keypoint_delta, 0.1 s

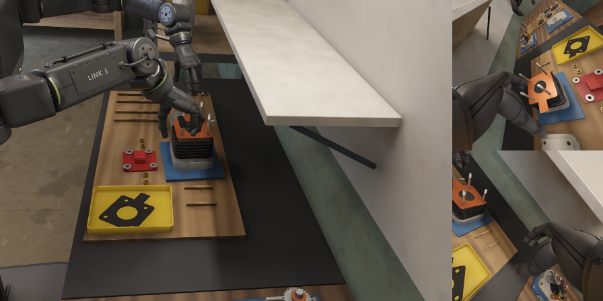R -55 467 788, 0 100 0, 91 0 41, 47, tips 13 10 104, 20 68 106, 6 69 105, -8 34 55, -18 33 50. L -72 528 1153, 0 100 0, -54 0 84, 81, tips 12 10 103, 20 -89 104, 5 -89 105, -8 -34 56, -18 -32 52. Base. Camera 751, 5 54 84, 100 -10 0

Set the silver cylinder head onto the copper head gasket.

R500500500496500498504500502t500499500i500501500r500500500l500500499 L501502507502499485499499515t500485502i500509501m500510500r500500499l500500497 B500500500
